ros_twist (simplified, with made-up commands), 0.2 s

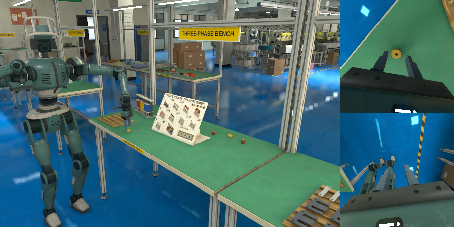R 319 -289 1124, 0 0 -100, 0 -100 0, 39. L 494 316 848, 0 1 -100, -43 90 0, 49. Base. Camera 1876 -848 1506, -61 73 -30, 77 64 0

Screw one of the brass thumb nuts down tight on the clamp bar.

right_twist: {linear: {x: 0.000, y: 0.000, z: 0.000}, angular: {x: 0.00, y: 0.00, z: 0.00}}
right_gripper: {position: 0.039}
left_twist: {linear: {x: 0.018, y: 0.001, z: -0.050}, angular: {x: 0.00, y: 0.00, z: 0.04}}
left_gripper: {position: 0.049}
cmd_vel: {linear: {x: 0.000, y: 0.000}, angular: {z: 0.00}}
